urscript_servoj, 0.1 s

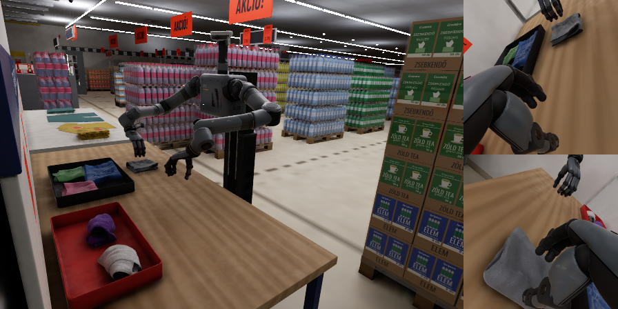R joints 33 45 -39 95 94 -65 -58, 539 -98 77, 0 17 -99, 0 99 17, 54, tips 17 12 124, 27 82 125, 6 82 124, -16 82 121. L joints 9 73 -19 100 109 -53 -57, 514 344 95, 6 -12 -99, -48 87 -13, 52, tips 17 -13 124, 27 -81 125, 6 -81 125, -16 -81 121. Torso joints 703. Base. Camera 1034 1365 537, -59 -75 -29, -79 61 4
servoj([0.5814, 0.7887, -0.6790, 1.6571, 1.6406, -1.1357, -1.0140]) # right
rq_move(112) # right
set_thumb([0.017, 0.012, 0.124]) # right
set_index([0.027, 0.082, 0.125]) # right
set_middle([0.006, 0.082, 0.124]) # right
set_ring([-0.016, 0.082, 0.121]) # right
servoj([0.1515, 1.2827, -0.3342, 1.7539, 1.9010, -0.9329, -1.0033]) # left
rq_move(118) # left
set_thumb([0.017, -0.013, 0.124]) # left
set_index([0.027, -0.081, 0.125]) # left
set_middle([0.006, -0.081, 0.125]) # left
set_ring([-0.016, -0.081, 0.121]) # left
set_torso([0.703])
set_base([0.000, 0.000, 0.0000])

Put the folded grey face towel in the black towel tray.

servoj([0.5713, 0.7916, -0.6730, 1.6400, 1.6493, -1.1370, -1.0432]) # right
set_thumb([0.017, 0.011, 0.124]) # right
set_index([0.027, 0.083, 0.125]) # right
servoj([0.1519, 1.2824, -0.3344, 1.7526, 1.9013, -0.9336, -1.0043]) # left
rq_move(117) # left
set_middle([0.006, -0.080, 0.125]) # left
set_base([0.000, 0.000, 0.0002])
